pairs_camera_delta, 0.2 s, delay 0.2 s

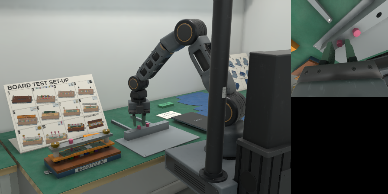R -30 118 1354, 0 97 25, 99 -4 14, 29. Base. Camera 1322, -1 -97 -25

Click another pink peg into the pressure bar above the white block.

position x=+0 y=+15 z=+4 | base forward=+0 left=+0 turn_left=+0.0
